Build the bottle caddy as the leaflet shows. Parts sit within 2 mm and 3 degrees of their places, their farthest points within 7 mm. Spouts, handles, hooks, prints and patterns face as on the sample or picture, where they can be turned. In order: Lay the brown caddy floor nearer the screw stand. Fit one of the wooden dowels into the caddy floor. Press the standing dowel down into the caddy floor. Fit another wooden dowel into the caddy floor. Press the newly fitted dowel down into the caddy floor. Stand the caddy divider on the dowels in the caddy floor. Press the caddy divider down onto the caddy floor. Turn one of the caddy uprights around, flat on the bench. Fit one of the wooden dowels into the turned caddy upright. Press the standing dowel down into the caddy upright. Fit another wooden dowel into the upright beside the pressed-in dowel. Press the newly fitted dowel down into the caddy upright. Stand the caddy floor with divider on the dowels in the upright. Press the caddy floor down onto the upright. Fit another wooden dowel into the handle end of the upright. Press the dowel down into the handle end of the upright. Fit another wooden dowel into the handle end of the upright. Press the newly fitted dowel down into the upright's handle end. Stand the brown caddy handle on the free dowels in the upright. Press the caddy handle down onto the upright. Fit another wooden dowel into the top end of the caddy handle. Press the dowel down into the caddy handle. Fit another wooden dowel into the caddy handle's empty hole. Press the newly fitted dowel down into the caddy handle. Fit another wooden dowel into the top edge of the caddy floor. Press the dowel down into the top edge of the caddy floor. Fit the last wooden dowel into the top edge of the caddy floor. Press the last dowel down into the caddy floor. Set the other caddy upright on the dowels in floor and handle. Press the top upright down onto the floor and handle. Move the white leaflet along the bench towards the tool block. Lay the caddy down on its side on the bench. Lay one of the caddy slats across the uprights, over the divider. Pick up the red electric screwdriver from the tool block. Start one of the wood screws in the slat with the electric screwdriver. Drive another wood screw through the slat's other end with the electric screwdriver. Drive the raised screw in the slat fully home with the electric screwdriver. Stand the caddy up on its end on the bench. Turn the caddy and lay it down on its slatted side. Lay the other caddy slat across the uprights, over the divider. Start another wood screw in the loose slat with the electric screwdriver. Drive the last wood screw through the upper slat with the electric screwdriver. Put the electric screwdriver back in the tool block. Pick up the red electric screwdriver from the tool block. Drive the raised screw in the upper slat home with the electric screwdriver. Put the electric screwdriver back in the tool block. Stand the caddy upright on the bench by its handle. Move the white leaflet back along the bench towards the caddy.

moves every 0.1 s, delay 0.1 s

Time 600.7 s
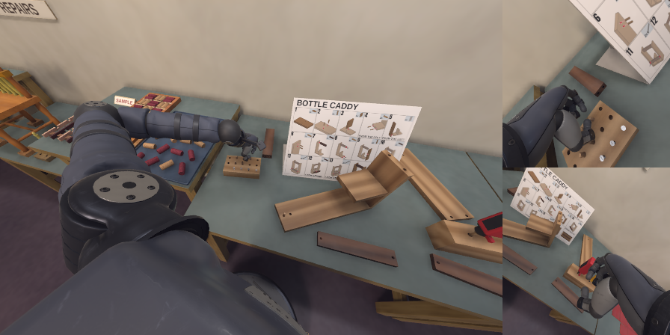C551 R639562257500600500520500598008t517531606i518563608m507544574r490540566l479539559e622553165 L501628375500600500452500412006t517468606i518437607m507456574r490460566l478461559e411560340 E540551

R500500500
hold
L499502500
L499505501
L499508501
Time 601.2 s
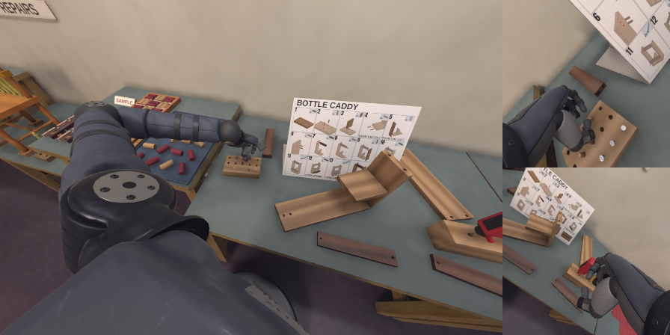C551 R639562257500600500520500598008t517531606i518563608m507544574r490540566l479539559e622553165 L501629375500600500452500412006t517468606i518437607m507456574r490460566l478461559e411560340 E540551

L500509501
L500510500
L500509500
L500507500
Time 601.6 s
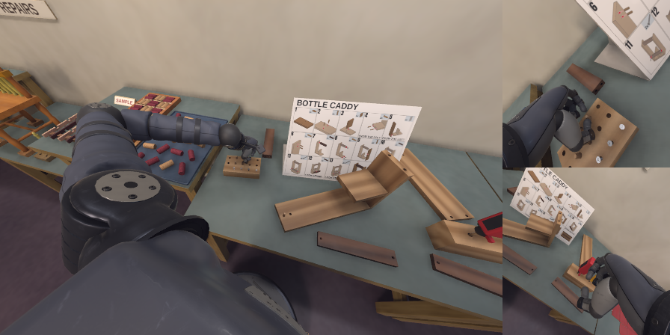C551 R639562257500600500520500598008t517531606i518563608m507544574r490540566l479539559e622553165 L501633375500600500452500412006t517468606i518437607m507456574r490460566l478461559e412562340 E540551

L500505500
hold
hold
Lt500496500i500503501
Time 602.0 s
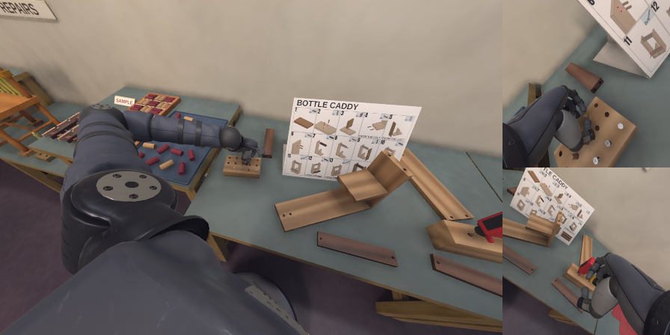C551 R639562257500600500520500598008t517531606i518563608m507544574r490540566l479539559e622553165 L501634375500600500452500412006t517468606i518437607m507456574r490460566l478461559e412562340 E540551

Lt500495500i500504501
Li500504501
Li500505500
Li500505500
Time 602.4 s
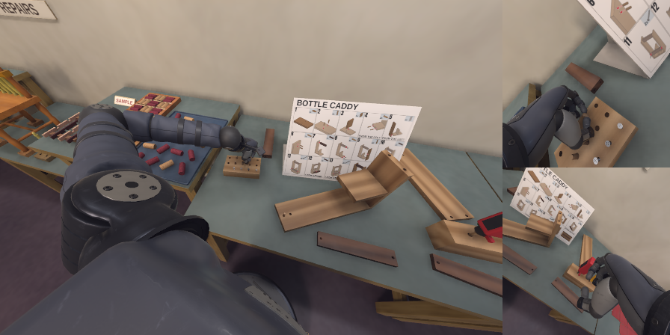C551 R639563257500600500520500598008t517531606i518563608m507544574r490540566l479539559e622553166 L501634376500600500452500412000t517464606i518442608m507456574r490460566l478461559e412562340 E540551

Lt500499500i501505500
Lt500502499i500501499
Lt501499498i501502498m500500498r500500498l501500498
Lt501497497m500500497r500500497
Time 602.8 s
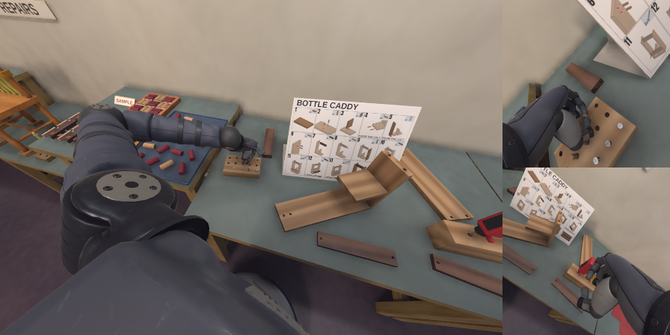C551 R639563257500600500520500598008t517531606i518563608m507544574r490540566l479539559e622553165 L501634375500600500452500412000t517465606i519444607m507456574r490460566l478461559e412562340 E540551

Lt501495498i501503499m500500497l501499497
R500500500 Lt500496499m500500497r500500497
L500500500m500500497r500500497l501500498
Li500504499m500500497r500500497l500500498
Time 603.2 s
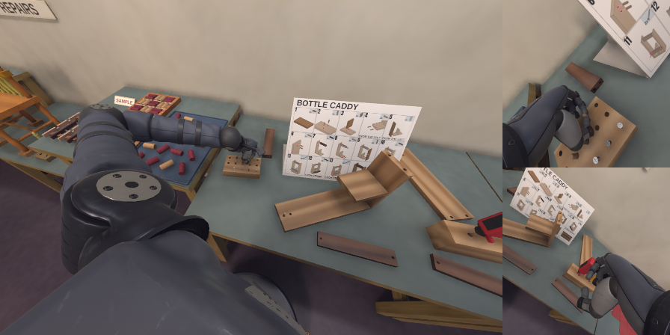C551 R639562257500600500520500598008t517531606i518563608m507544574r490540566l479539559e622553165 L501634375500600500452500412000t518463605i519445607m507456570r490460562l479460556e412562340 E540551

Lm500500497r500500497l500500498
Lm500500497l500500498
Lm500500497r500499497l500499498
hold
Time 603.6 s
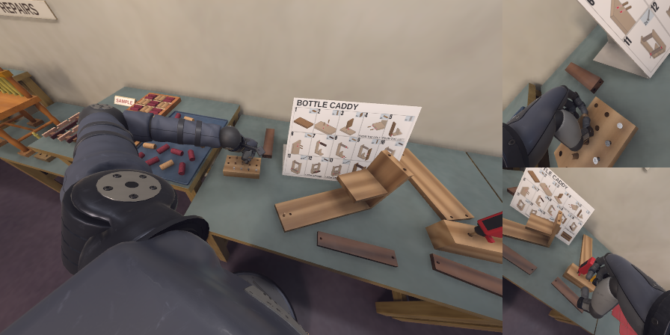C551 R639563257500600500520500598008t517531606i518563608m507544574r490540566l479539559e622553165 L501634375500600500452500412000t518464606i519445607m507456566r490460559l479460553e412562340 E540551

Lt501496498m500500497l500499498
Lm500499498r499499499
L500499500
L500498500
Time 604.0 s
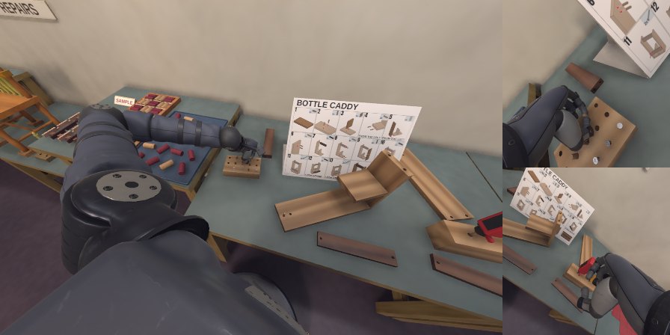C551 R639563257500600500520500598008t517531606i518563608m507544574r490540566l479539559e622553165 L501634375500600500452500412000t518464606i519445607m507455563r490458557l478459551e412562340 E540551

L500495500m500499499r500499499l500499499
L500491500
L500487500
L500485500
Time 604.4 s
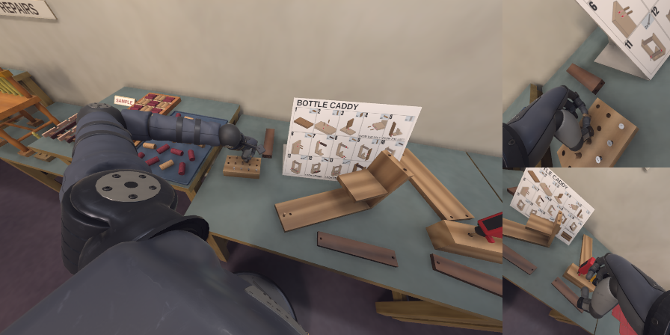C551 R639563257500600500520500598008t517531606i518563608m507544574r490540566l479539559e622553165 L501630375500600500452500412000t518464606i519445608m507455562r490458556l478458551e412561340 E540551

L500484500500501500500
L501484499500503500500
L502484497500507500500
L504485495499511501500
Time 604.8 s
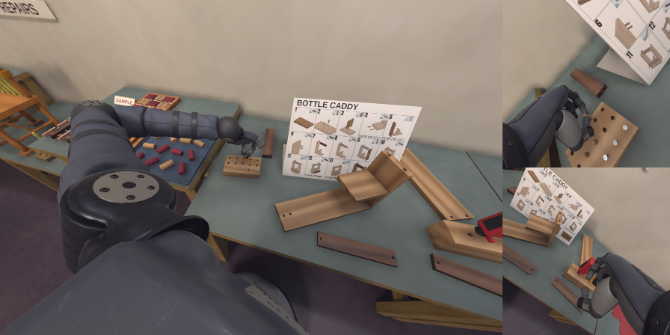C551 R639563257500600500520500598008t517531606i518563608m507544574r490540566l479539559e622553165 L501624375500600500448500415000t518464606i519445608m507455562r490458556l478458551e410559339 E540551

L506488492499515501500
L509492489499517500500
L511496485499518500500
L513498482498518501500
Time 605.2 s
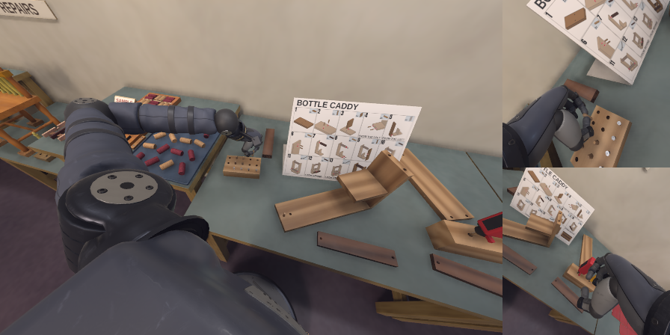C551 R639563257500600500520500598008t517531606i518563608m507544574r490540566l479539559e622553165 L505620370499600499429498430000t518464606i519445608m507455562r490458556l478458551e410557338 E540551

L515500479498518501500
L517502477498518500500
L517503474498518499500
L516504473499518500500
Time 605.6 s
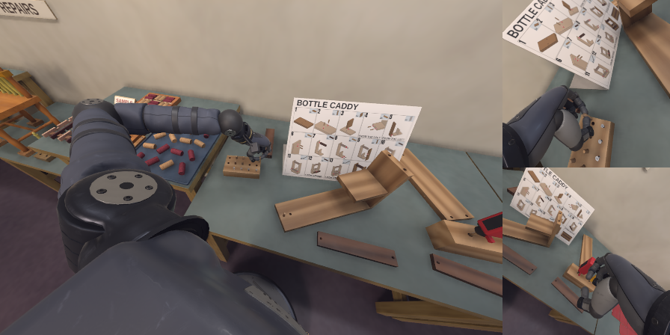C551 R639563257500600500520500598008t517531606i518563608m507544574r490540566l479539559e622553165 L512620360497600497413496451000t518464606i519445608m507455562r490458556l478458551e412559340 E540551

L516504472499518500500
L517504472498518499500
L517504472498518498500
L516504472499517498500
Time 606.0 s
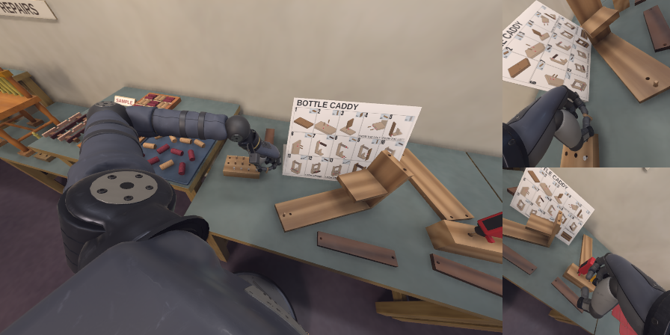C551 R639563257500600500520500598008t517531606i518563608m507544574r490540566l479539559e622553165 L519622348498600496403497476000t518464606i519445608m507455562r490458556l478458551e417563343 E540551

L515504471500517498500
L516504471500518499500e515505509
L516504470500518499500e518507509
L517504470500518498500e519510508
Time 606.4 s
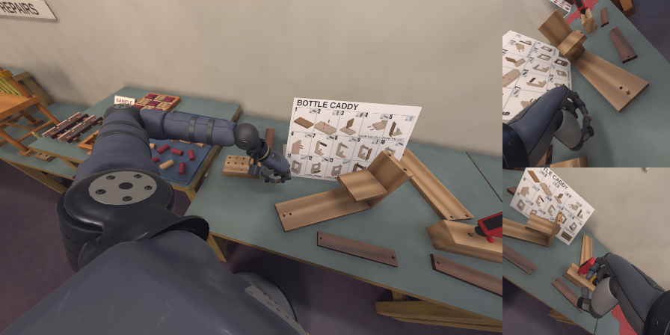C551 R639562257500600500520500598008t517531606i518563608m507544574r490540566l479539559e622553166 L526624336498600497400499502000t518464606i519445608m507455562r490458556l478458551e424566347 E540551

L516505469501518498500
L516505469501517498500
L516506469501517499500
L515508472501517500500
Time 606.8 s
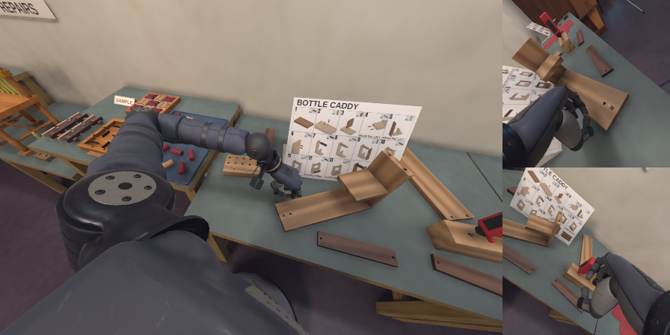C551 R639562257500600500520500598008t517531606i518563608m507544574r490540566l479539559e622553166 L533626323500600498404501528000t518464606i519445608m507455562r490458556l478458551e433571350 E540551

L511510479501516500500
L508511485501513499500
L504509491501509499500
L502506495501505500500
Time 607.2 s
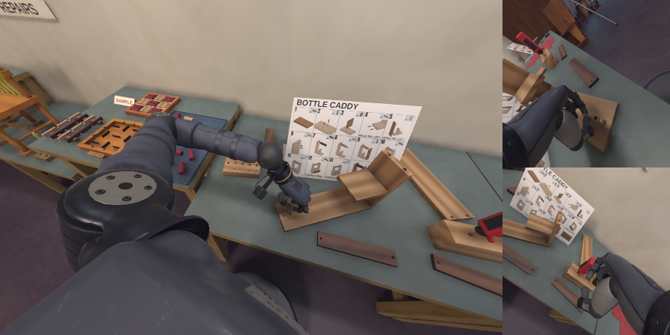C551 R639562257500600500520500598008t517531606i518563608m507544574r490540566l479539559e622553166 L536630316500600500411500547000t518464606i519445608m507455562r490458556l478458551e440575351 E540551

hold
hold
hold
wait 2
L500502500
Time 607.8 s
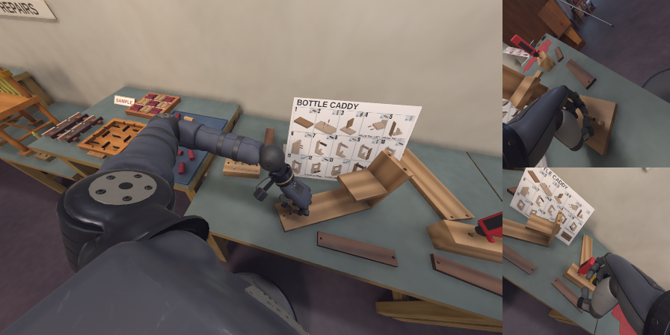C551 R639562257500600500520500598008t517531606i518563608m507544574r490540566l479539559e622553166 L537631315500600500412500548000t518464606i519445608m507455562r490458556l478458551e441575351 E540551

L500505500
L500506500
L500506500
L500506500
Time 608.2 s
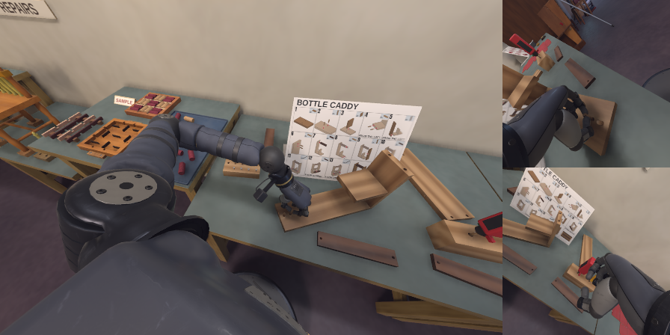C551 R639562257500600500520500598008t517531606i518563608m507544574r490540566l479539559e622553166 L537633315500600500412500548000t518464606i519445608m507455562r490458556l478458551e441576351 E540551

L500506500
L500505500
L500504500
Lt501497499i501504498r500499500
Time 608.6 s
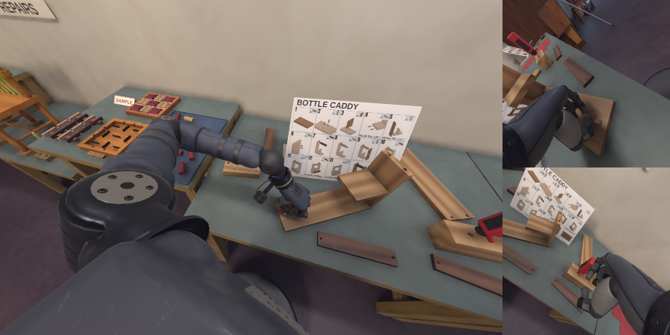C551 R639562257500600500520500598008t517531606i518563608m507544574r490540566l479539559e622553166 L537635315500600500412500548000t518464606i519445607m507455562r490458556l478458551e441577351 E540551

hold
hold
L500500500
hold
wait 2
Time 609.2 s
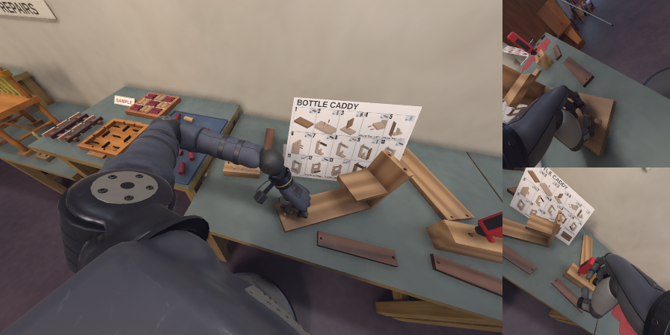C551 R639562257500600500520500598008t517531606i518563608m507544574r490540566l479539559e622553166 L537635315500600500412500548000t518464606i519445607m507455562r490457556l478458550e441577351 E540551

L500500500
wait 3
Lt500497499i500502499
Lt500499500i500501500
Lt500501500i500499500
Lt500503500i500498500
Lt500504501i500496500
Lt500504500i499496500
Lt500502500i499495500m500501503r500501502l500501501
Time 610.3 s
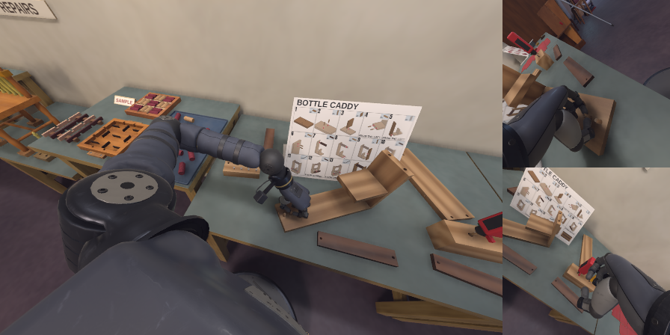C551 R639562257500600500520500598008t517531606i518563608m507544574r490540566l479539559e622553166 L537635315500600500412500548004t518468606i519442607m507455562r490457556l478458550e441577351 E540551

Lm500502507r500500504l501502505
L500499500m500502507r500501504l500502504
L499496499m500501507r500503504l501502506
L499492499m499500505r500502504
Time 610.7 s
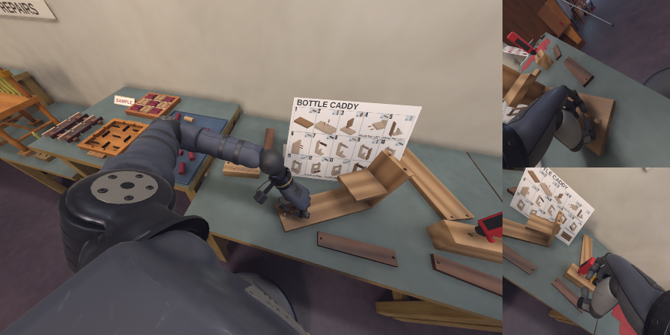C551 R639562257500600500520500598008t517531606i518563608m507544574r490540566l479539559e622553166 L537635315500600500412500548006t518469606i518438607m507457569r490458560l478460555e441577351 E540551

L501489499r500501505l501500504
L503488498499501500500i500499500m500500502l500500502
L507490496
L509495495r500500501
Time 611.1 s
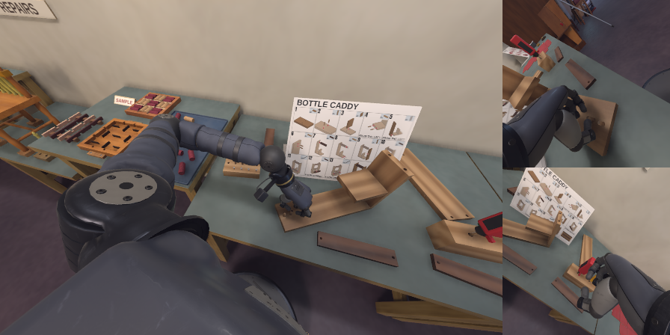C551 R639562257500600500520500598008t517531606i518563608m507544574r490540566l479539559e622553166 L538630314500600500413500549007t518469606i518437607m506457573r490460565l479461559e443576351 E540551

L507502496
L503508498
L500511500
L499511500
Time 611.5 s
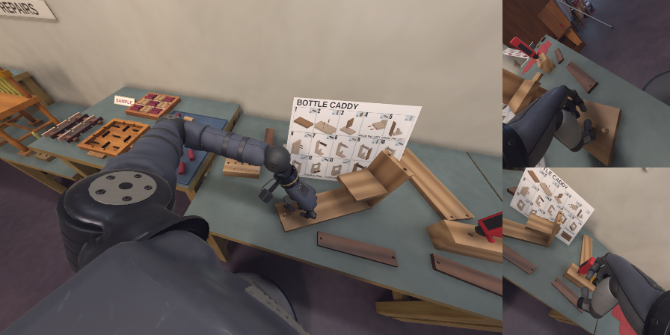C551 R639562257500600500520500598008t517531606i518563608m507544574r490540566l479539559e622553166 L540632313500600500413500549007t518469606i518437607m507457574r490460566l478461559e445577351 E540551

L499513500t499500501
L500514499
L500514499i500500501
L500515500t500502504
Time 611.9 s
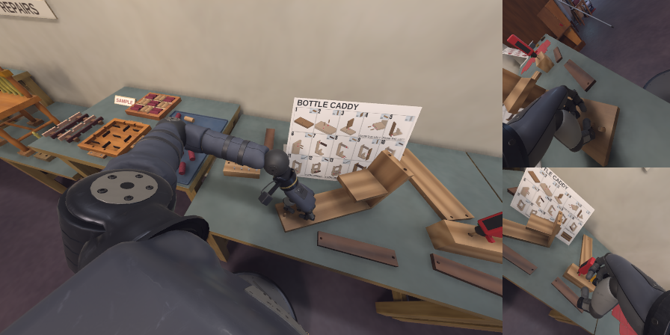C551 R639562257500600500520500598008t517531606i518563608m507544574r490540566l479539559e623553166 L540634313501600500413501549005t517467603i518437607m507457574r490460566l478461559e445579351 E540551

Lt500503506
Lt500504507
Lt500505508
Lt500506509
Lt500507509
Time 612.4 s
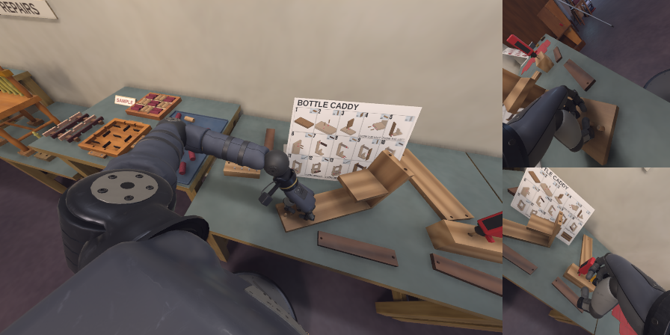C550 R639562257500600500520500598008t517531606i518563608m507544574r490540566l479539559e623553166 L541634314501600500413500549004t517466602i518437608m507457574r490460566l478461559e445579351 E540551

Lt500507509
L500514500t500507509
L500511500t500508509
L500507500t500508509
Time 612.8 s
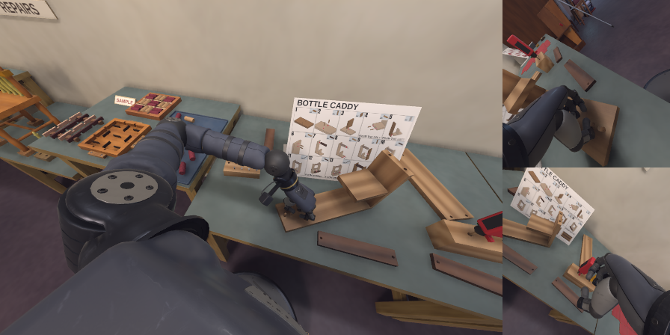C550 R639562257500600500520500598008t517531606i518563608m507544574r490540566l479539559e623553166 L541634314501600501413500549005t517467604i518437608m507457574r490460566l478461559e446578352 E540551

L499498501t500508509
L498489501t500508508
L498479501
L499472500t500500499
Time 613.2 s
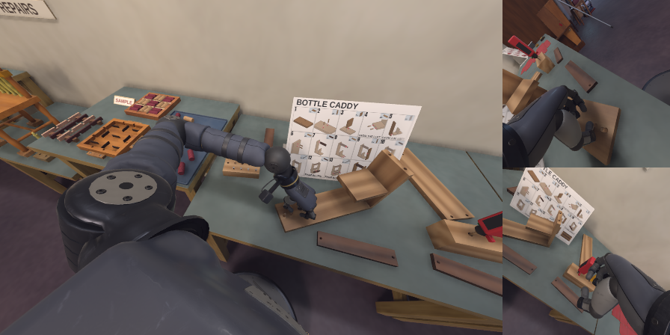C551 R639562257500600500520500598008t517531606i518563608m507544574r490540566l479539559e622553165 L540628313500600500413500549012t517475613i518437608m507457574r490460566l478461559e445576351 E540551

L500475500t500495494
L500483500t500494494
L500492500t500496496
Lt500498498
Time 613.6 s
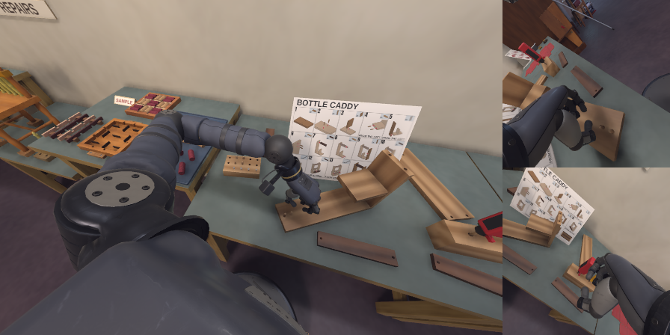C551 R639562257500600500520500598008t517531606i518563608m507544574r490540566l479539559e622553166 L540621313500600500413500549007t518469607i518437608m507457574r490460566l478461559e445573353 E540551

hold
hold
hold
Lt500507507i498490505m499498507r500500502
Lt500528516i498469509m498486526r499499515l501503506
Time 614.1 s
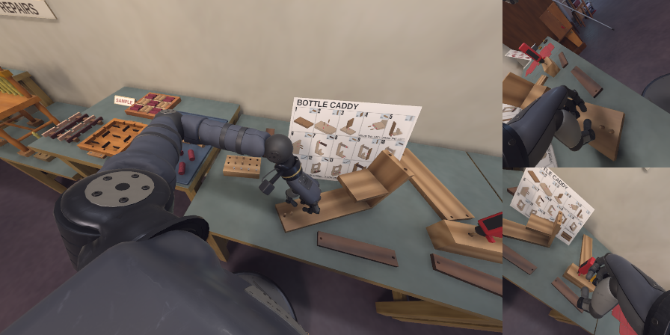C551 R639562257500600500520500598008t517531606i518563608m507544574r490540566l479539559e622553166 L540621313500600500413500549008t518470608i518435610m506457575r490460566l478461559e445573353 E540551

Lt498552510i501450504m497450540r497473543l499492531
Lt497555496i503448494m498428529r496431544l494456545
Lt495539488i505465491m500432509r497418523l488419522
Lt498519487i503482492r500440498l491427497
